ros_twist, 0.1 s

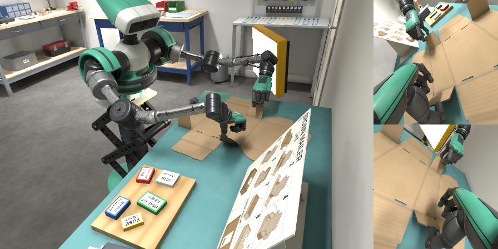R 647 -131 52, 3 10 -99, 17 98 11, 30, tips 16 16 107, 16 78 108, 6 44 74, -10 40 66, -21 39 60. L 647 143 50, 1 -11 -99, -12 99 -11, 29, tips 16 -16 107, 16 -77 107, 6 -44 75, -10 -40 66, -21 -39 59. Base. Camera 972 -897 616, -48 70 -53, 84 54 -5

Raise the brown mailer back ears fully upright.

right_twist: {linear: {x: 0.000, y: 0.000, z: 0.000}, angular: {x: 0.00, y: 0.00, z: 0.00}}
right_gripper: {position: 0.029}
right_thumb: {thumb_x: 0.000, thumb_y: 0.000, thumb_z: 0.000}
right_index: {index_x: 0.000, index_y: 0.000, index_z: 0.000}
right_middle: {middle_x: 0.000, middle_y: 0.000, middle_z: 0.000}
right_ring: {ring_x: 0.000, ring_y: 0.000, ring_z: 0.000}
right_little: {little_x: 0.000, little_y: 0.000, little_z: 0.000}
left_twist: {linear: {x: 0.000, y: 0.000, z: 0.000}, angular: {x: 0.00, y: 0.00, z: 0.00}}
left_gripper: {position: 0.029}
left_thumb: {thumb_x: 0.000, thumb_y: 0.000, thumb_z: 0.000}
left_index: {index_x: 0.000, index_y: 0.000, index_z: 0.000}
left_middle: {middle_x: 0.000, middle_y: 0.000, middle_z: 0.000}
left_ring: {ring_x: 0.000, ring_y: 0.000, ring_z: 0.000}
left_little: {little_x: 0.000, little_y: 0.000, little_z: 0.000}
cmd_vel: {linear: {x: 0.000, y: 0.000}, angular: {z: 0.00}}
